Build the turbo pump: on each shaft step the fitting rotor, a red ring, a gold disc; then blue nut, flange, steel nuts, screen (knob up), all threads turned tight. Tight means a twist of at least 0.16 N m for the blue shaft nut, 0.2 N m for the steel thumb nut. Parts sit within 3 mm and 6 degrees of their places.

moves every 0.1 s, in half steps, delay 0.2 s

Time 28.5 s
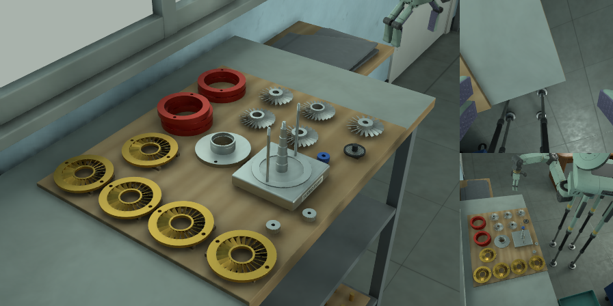C535 R601649582500600500584500554120e685606554

hold
B502502505
B508509517
B515518534
B522527550
B527532561
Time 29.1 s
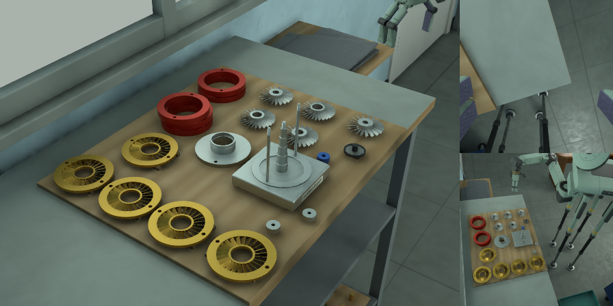C535 R595649580499600500583501556120e681606554

B530536568
B529536568
B527535565
B523529555
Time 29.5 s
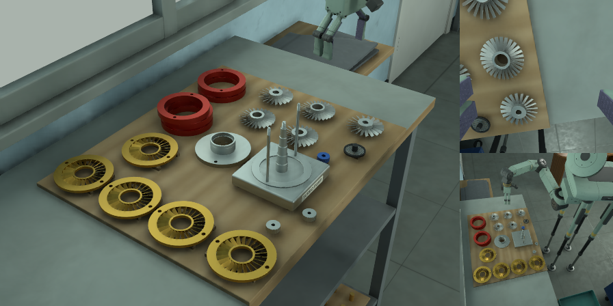C535 R552649566500600500571500570120e646606556

B519523544
B512514528
hold
hold
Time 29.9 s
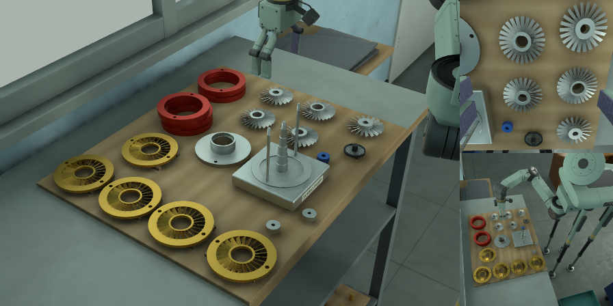C535 R519649548501600500560500580120e610606551

hold
hold
hold
hold
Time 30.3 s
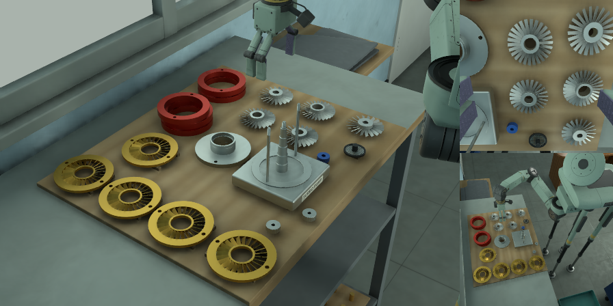C535 R518649547500600500560500580120e606606550

hold
R513512509500508500460
R531526518500520500460
R552546532500534500460
R569560541500544500460
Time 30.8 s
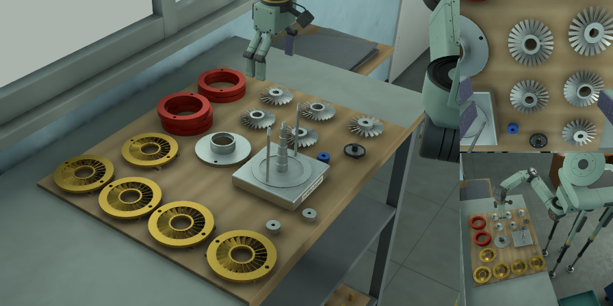C535 R519650548500600500561500579120e607607550

R581568550500550500460
R587572552500554500460
R581570550500552500460
R571562543500546500467
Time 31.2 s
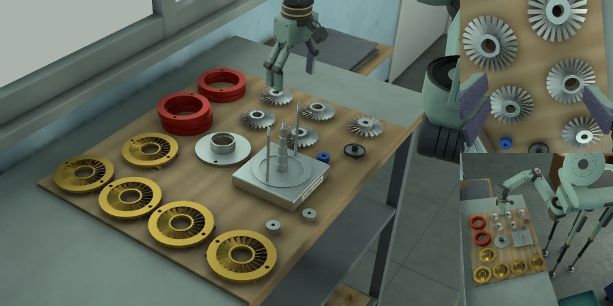C535 R532661555500600500581500558092e621612548

R556548534500536500500
R539532523500524500500
R519516511500512498500
hold
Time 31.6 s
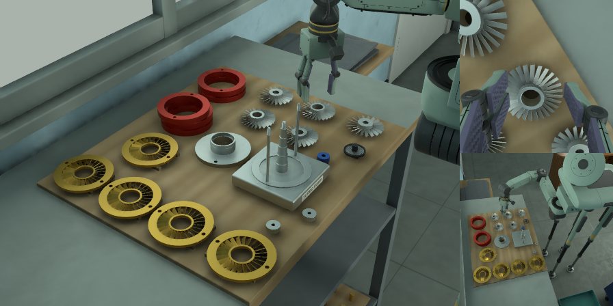C535 R547674564499600500596501529055e635618543

R500500500502500500500
hold
hold
hold
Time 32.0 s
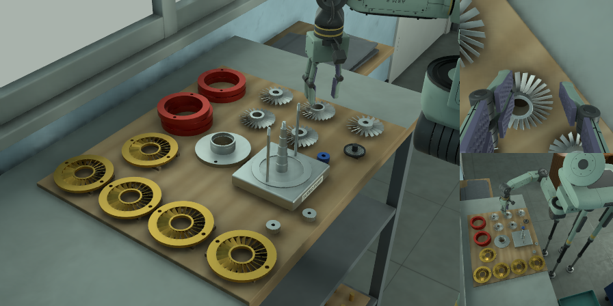C535 R549676566500600500597500524050e636619542

R493492483
R486482467
R483478461
R484480465
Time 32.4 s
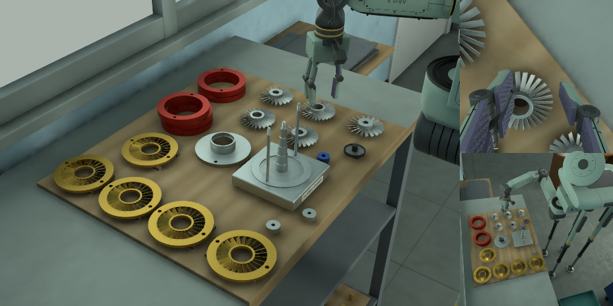C535 R549676565500600500597500524050e637618542

R492490477
R497496492
hold
hold
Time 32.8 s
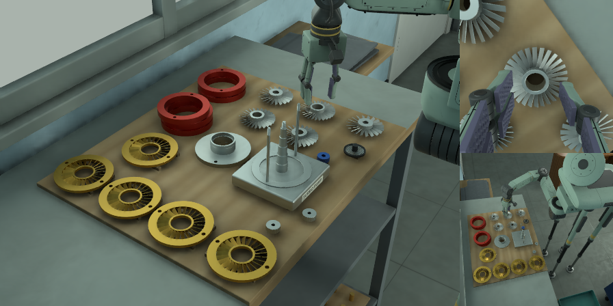C535 R546672558500600501597500524050e635616542

hold
R500518500
R500532500498500498500
R500536500
R500528500500500500500
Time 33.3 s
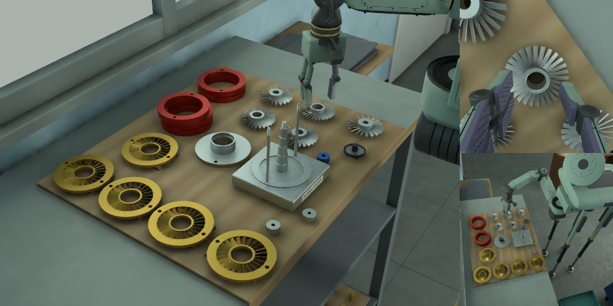C535 R546673558500600500597500524050e635616543

R500516500
hold
hold
R500500500500500500472
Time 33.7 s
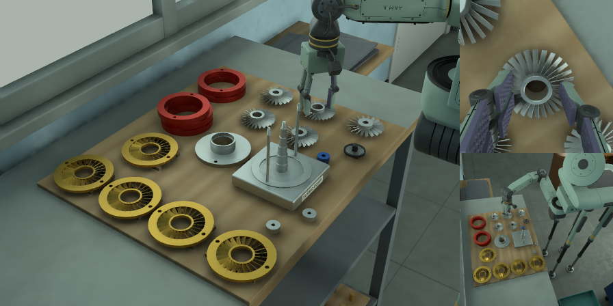C535 R546679558500600500597500524050e635619543

hold
hold
hold
hold
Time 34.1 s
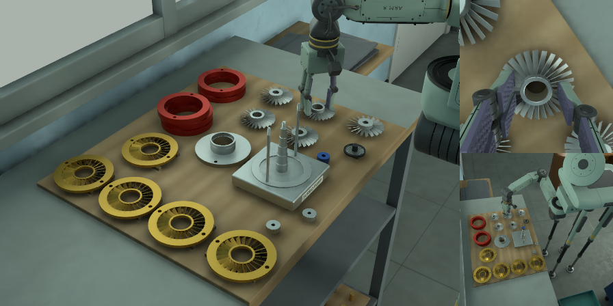C535 R546679558500600500597500524042e635619543

hold
hold
hold
hold
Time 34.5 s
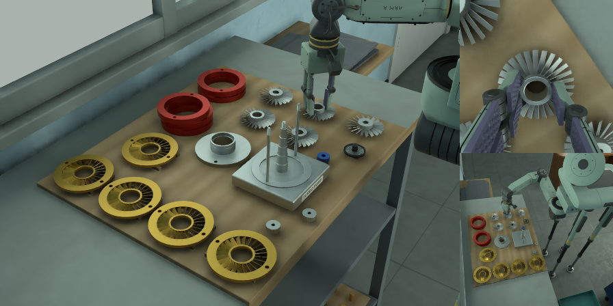C535 R546679558500600500597500524032e635619543

hold
R496484494
R493466483e496474496
R486446465500502500500
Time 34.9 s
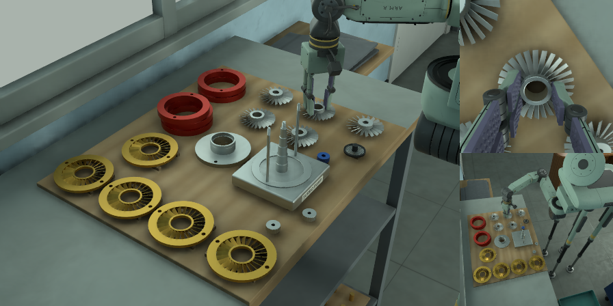C535 R546679558500600500597500524032e635619543

R480434446500504500500
R474430436
R471428432500502500500
R471428430498504500500
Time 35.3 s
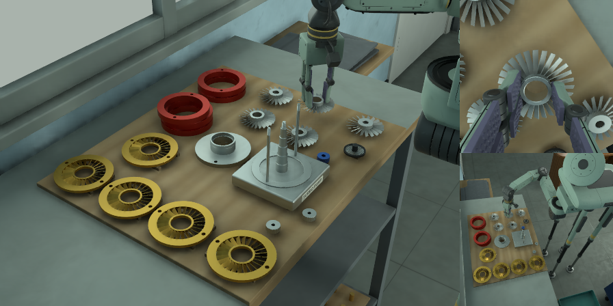C535 R543669551500600500597500522032e633612543

R473428430
R473430432498502500500e462468503
R473428432500502500500e455480511
R471430430498504500500
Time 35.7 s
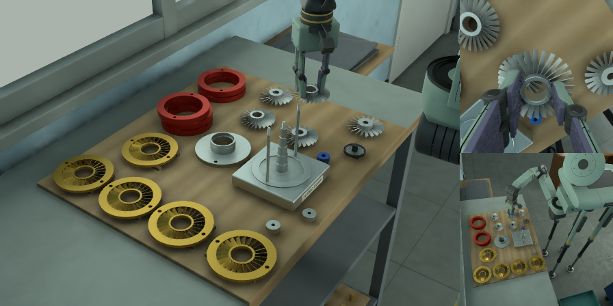C535 R537654537500600500598500520032e627603542

R469436426498504500500e443476508
R464452409500504500500e429478511
R457470395e411484516
R455488393498504500500e403490515
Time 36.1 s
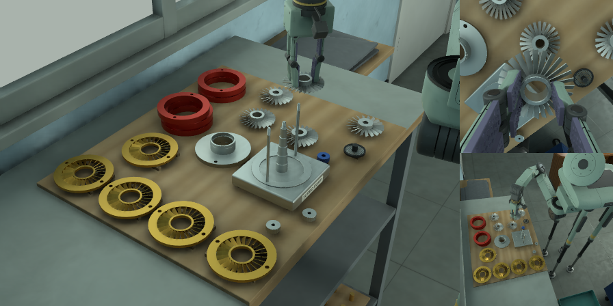C535 R531640522500600500598500518032e617597543

R459500399e397506517
R469508422498502500500e421504509
R479512448e452496501
R490508475e480496499
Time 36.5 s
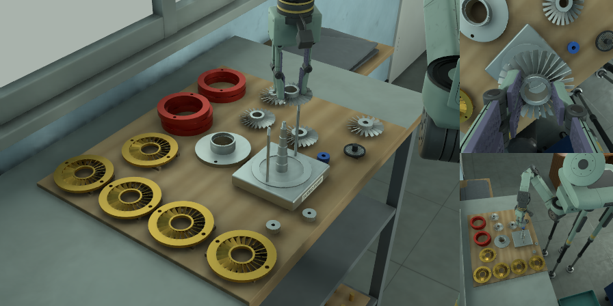C535 R522636501501600500599499516032e597595547

hold
R500500500
hold
hold
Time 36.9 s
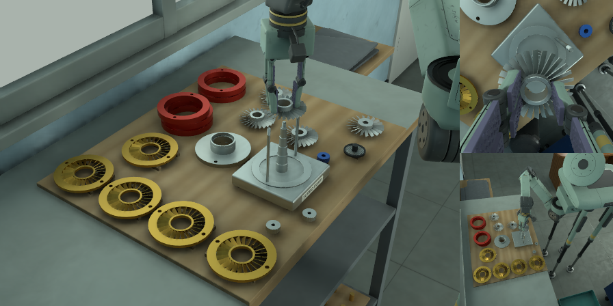C535 R520637494501600500599499516032e591594547

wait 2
R504514502
R506530504
R504550504
R502564502
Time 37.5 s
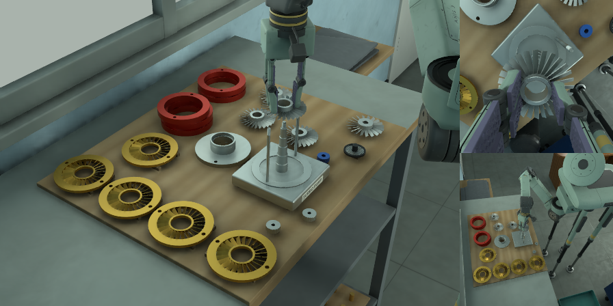C535 R520638494500600500599500516032e591595547

R502576500e497536518
R500576500e486558525
R500578500e484562525
R500576498
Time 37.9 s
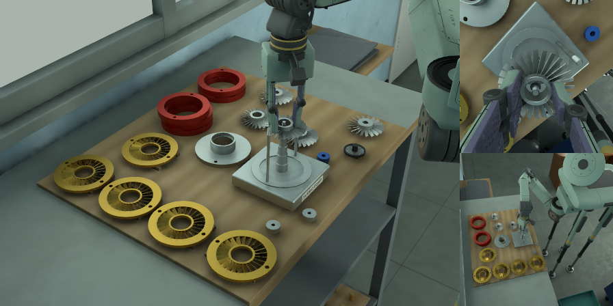C535 R521650495501600500599499515032e591600550

R500566500
R500554500
R500538500
R500520500500502500500
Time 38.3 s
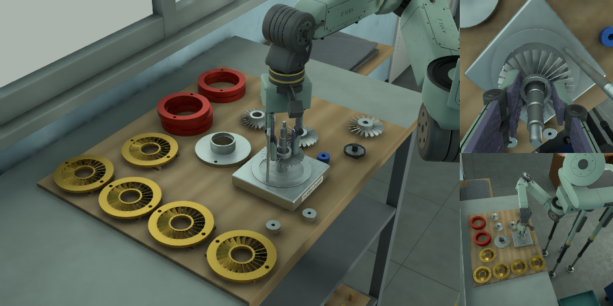C535 R520666495501600500599499516032e589610553

R500508500
hold
hold
R500500500
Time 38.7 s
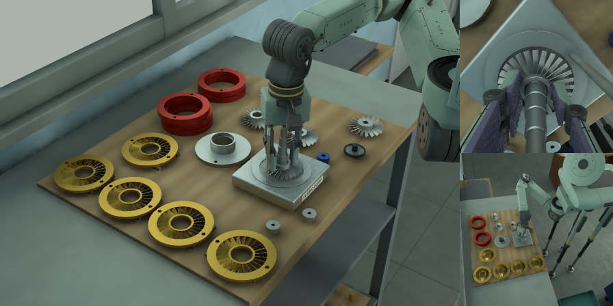C535 R520671495500600500599500515032e588612554

hold
hold
hold
R500500500500500500510
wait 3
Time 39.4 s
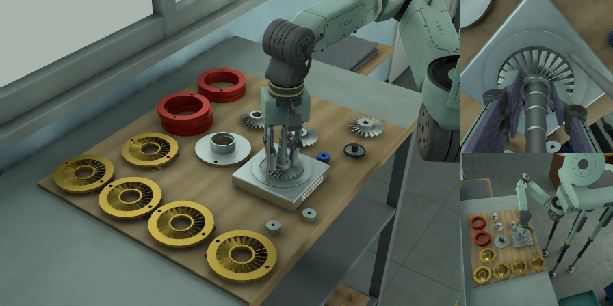C535 R520671495500600500599500515033e588612554

hold
hold
R500494500
R502476500
R502452500
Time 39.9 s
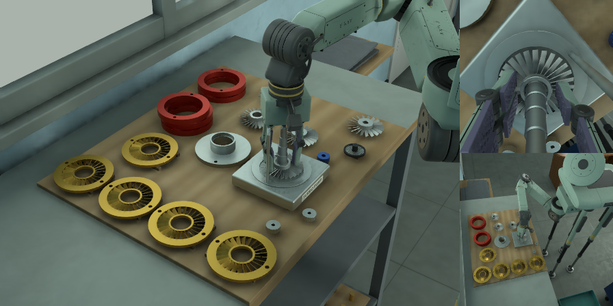C535 R520671495500600500599500515042e588612554

R500424500
R498402502
R500384500
R498384502
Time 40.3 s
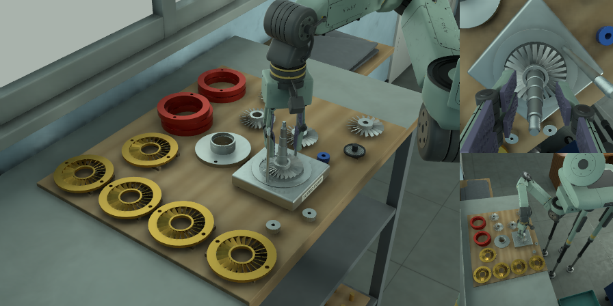C535 R521659495500600500599500515042e589609553

R494400504
R481428515500500500494
R462466529
R441502546
